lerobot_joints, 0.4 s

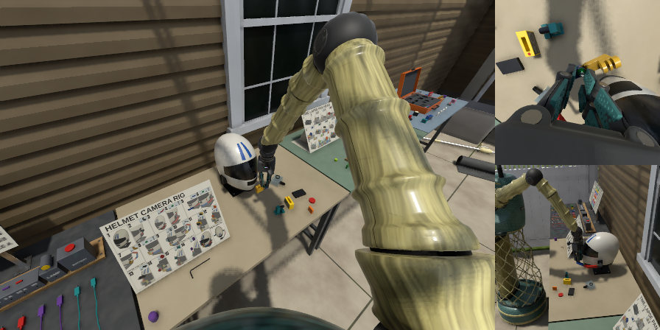R joints 122 12 5 93 -22 -29 33, 792 -288 983, 1 -1 -100, 36 93 0, 16. Torso joints 827. Base. Head -15 40. Camera 133 -22 1685, 74 -20 -64, -26 -97 0
{"j1.pos": 122.0, "j2.pos": 11.8, "j3.pos": 4.8, "j4.pos": 93.5, "j5.pos": -22.0, "j6.pos": -29.5, "j7.pos": 32.9, "grip.pos": 15, "t1.pos": 826.6, "forward.pos": 0.0, "left.pos": 0.0, "turn_left.pos": 0.0, "pan.pos": -14.8, "tilt.pos": 40.1}

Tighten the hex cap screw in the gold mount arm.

{"j1.pos": 122.0, "j2.pos": 20.2, "j3.pos": 12.4, "j4.pos": 97.2, "j5.pos": -43.3, "j6.pos": -31.7, "j7.pos": -3.7, "grip.pos": 15, "t1.pos": 827.0, "forward.pos": 0.0, "left.pos": 0.0, "turn_left.pos": 0.0, "pan.pos": -14.7, "tilt.pos": 40.1}
